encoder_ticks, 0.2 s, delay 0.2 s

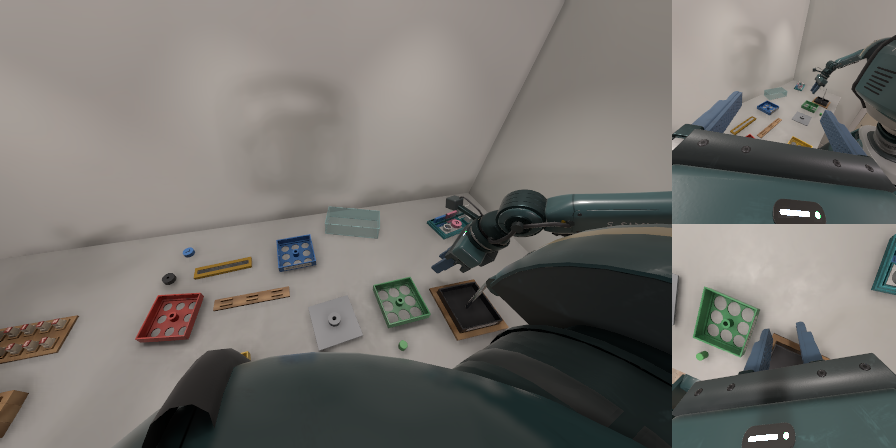R joints 55 108 -85 132 -104 43 4, 291 -399 84, 30 13 -94, 40 -91 0, 34. L joints -9 42 47 115 -46 90 -53, 317 331 331, 32 -95 -7, -95 -32 -7, 110. Torso joints 384. Base. Head -25 45. Camera 103 -34 534, 64 -30 -71, -42 -91 0
2676,3282,1077,3553,867,2533,2099,34,1942,2529,2585,3357,1522,3077,1444,110,384,0,0,2048,1763,2559

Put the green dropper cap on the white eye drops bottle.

2658,3291,1054,3587,1055,2502,1572,34,1943,2530,2585,3357,1522,3077,1445,110,384,0,0,2048,1764,2559
